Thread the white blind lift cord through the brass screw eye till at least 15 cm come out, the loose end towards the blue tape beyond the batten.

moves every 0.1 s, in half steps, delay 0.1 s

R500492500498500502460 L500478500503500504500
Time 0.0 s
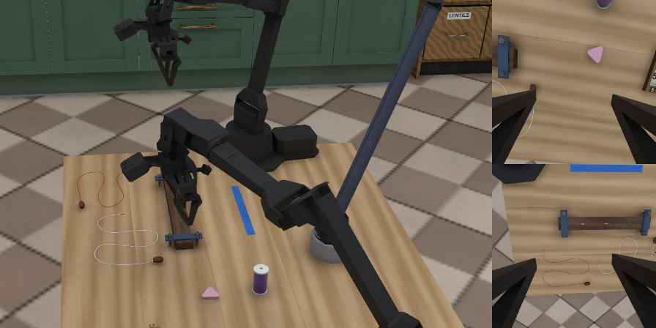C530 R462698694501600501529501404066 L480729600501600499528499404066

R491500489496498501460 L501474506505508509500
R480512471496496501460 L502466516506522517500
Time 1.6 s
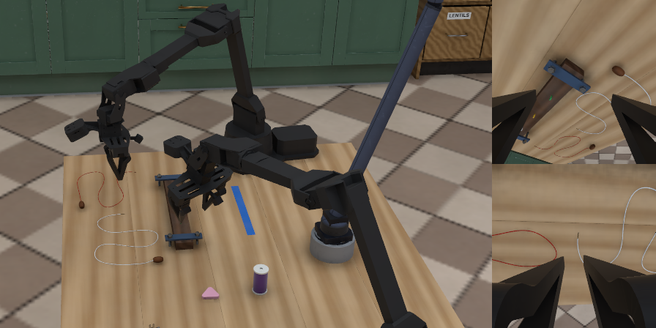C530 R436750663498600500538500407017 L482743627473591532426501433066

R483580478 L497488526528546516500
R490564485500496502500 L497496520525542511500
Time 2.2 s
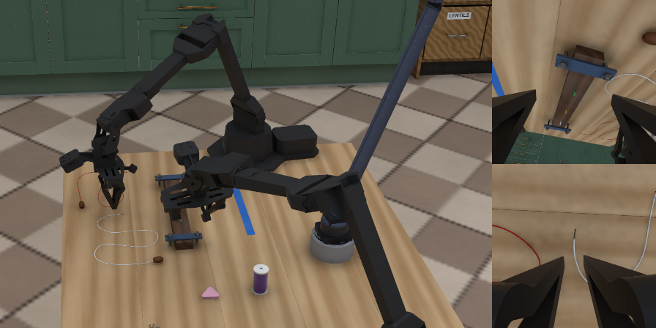C530 R433766660498600500540501408017 L482747631480583552408502461066

R497496496497498504500
R491498491494494503500
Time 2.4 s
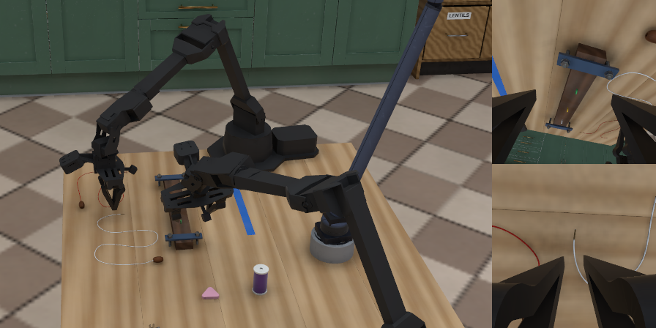C530 R433767660498600500540501408017 L483747631481583552408503462066

R485504488492488503500
R487510490494484501500
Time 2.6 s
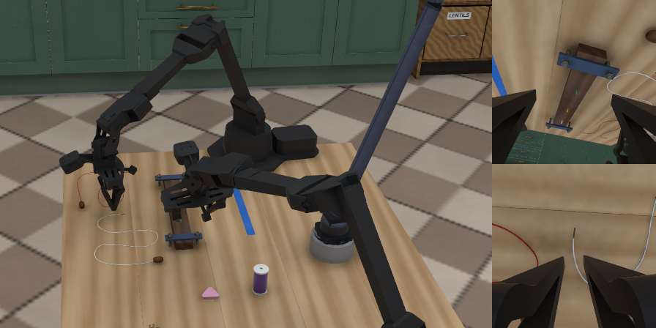C530 R433767659497600499541500409017 L483747631481583553408503462066

R489514494496484501500
R492512497498488502500
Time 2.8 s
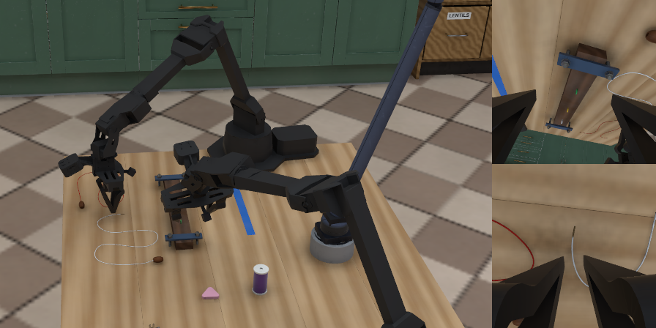C530 R433769659498600498546499411017 L483747631481583553408503462066

R496510497
R500506500498498500500
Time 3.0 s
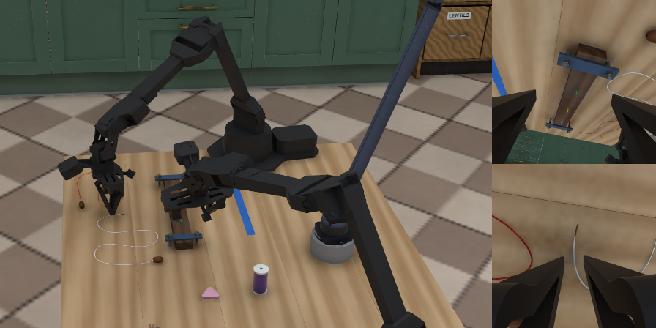C530 R432770659497600497549499413017 L483747631481583553408503462066

R500502500
hold
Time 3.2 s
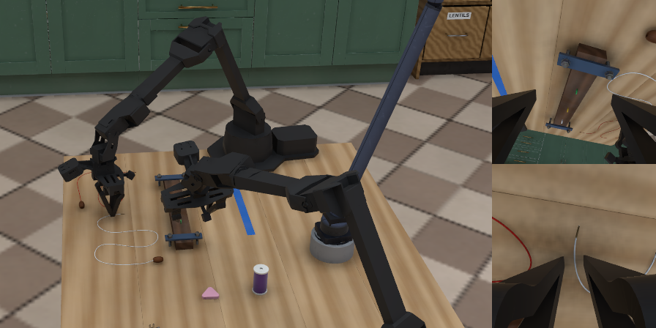C530 R432771659498600497549499413017 L483747631481583553408503462066

hold
R496492497498500502500
R497486496496500503497
R495484495496500503496
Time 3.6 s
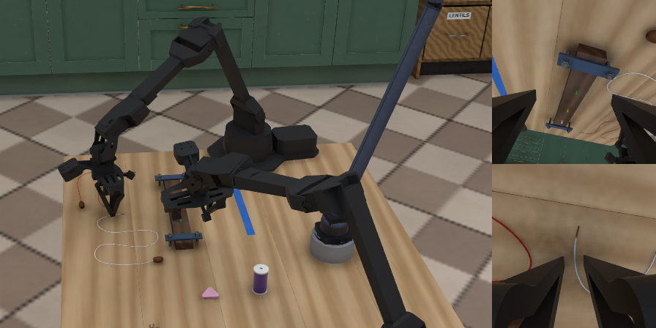C530 R432771659498600497549499413017 L483747631481583552408503462066

hold
R497484492496500503497
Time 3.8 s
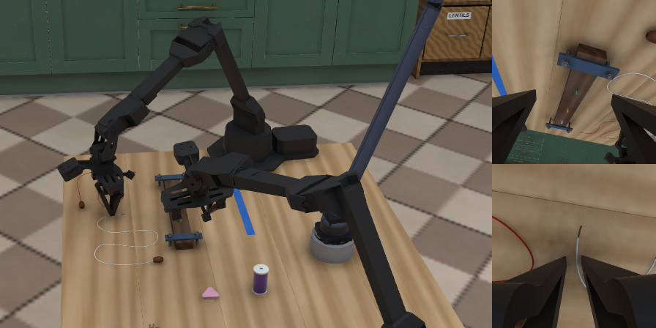C530 R432771659498600497549499413013 L483747631481583552408503462066

hold
R497484492496500503497
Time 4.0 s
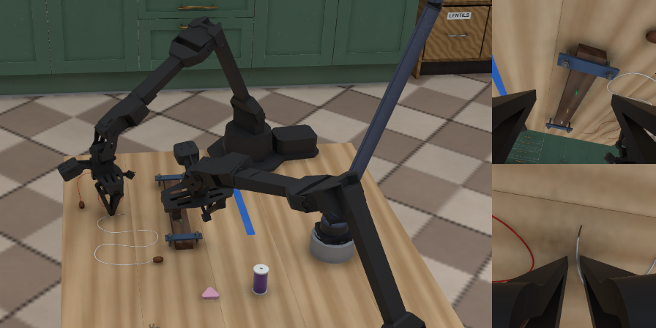C530 R432771659498600497549499413010 L483747631481583552408503462066

hold
R497484492496500503497
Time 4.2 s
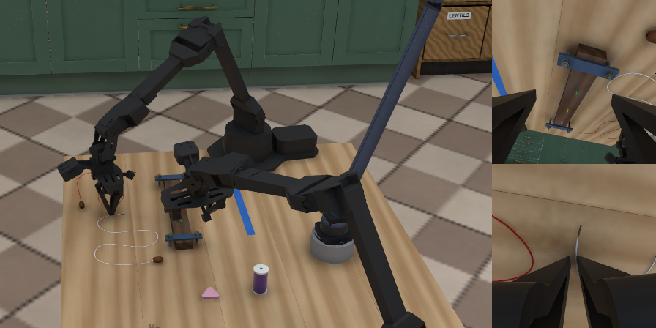C530 R432771659498600497549498413004 L483747631481583552408503462066

hold
R499484494
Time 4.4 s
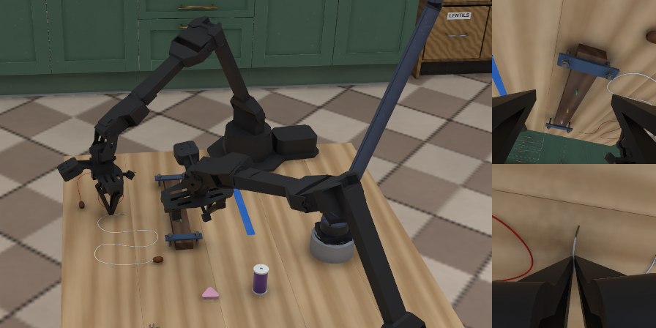C530 R432771659498600497549498413000 L483747631481583552408503462066

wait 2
R501454492497502506500
R509426493497506506500
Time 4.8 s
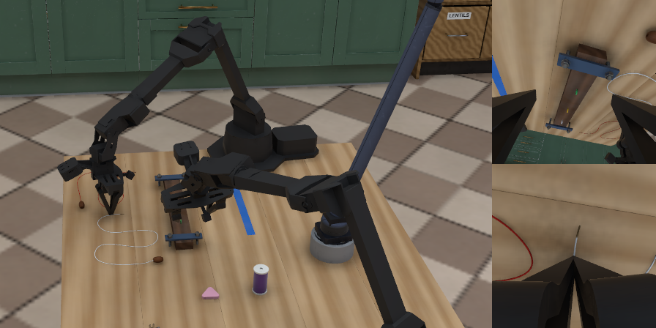C530 R432771659498600497549498413000 L483747631481583552408503462066

R537412497499514506500
R563412500497522506500
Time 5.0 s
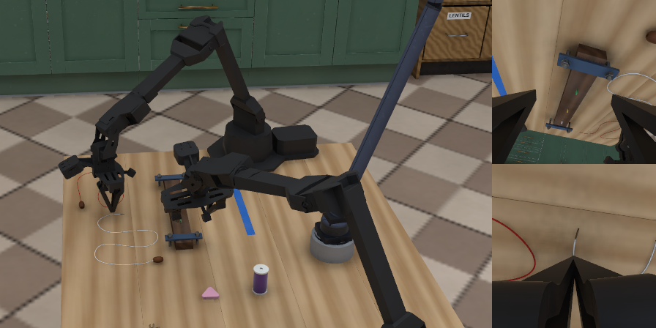C530 R433768660498600498547499412000 L483747631481583552408503461066

R588436504495530505500
R598458505495532505500
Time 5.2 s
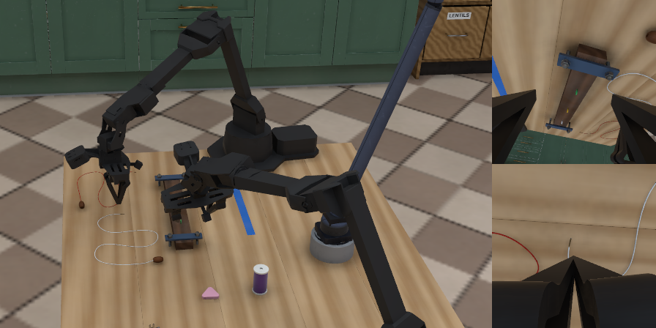C530 R438762660497600498540500408000 L483747631481583552408503461066

R586476504495532505500
R566484503495528505500
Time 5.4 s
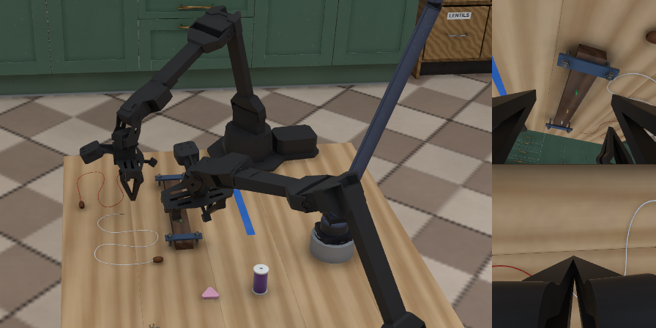C530 R447761661497600499530500405000 L483747631481583552408503461066

R538486501
R516484500493510505500
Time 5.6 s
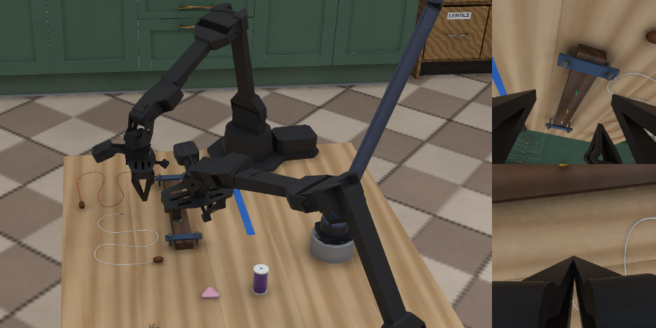C530 R452762661496600499522500403000 L483747631481583552408503461066

hold
hold
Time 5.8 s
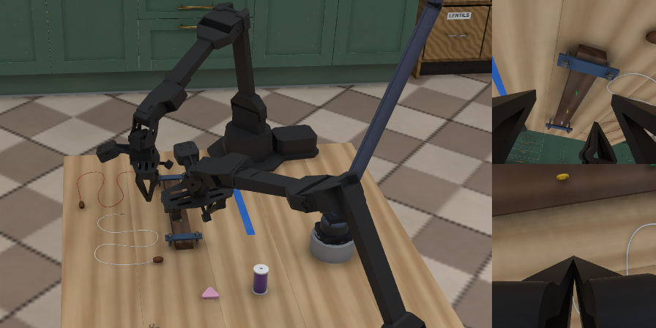C530 R454762662496600499520500402000 L483747631481583552408503461066

R465476493506490503517
R431474491516478504500
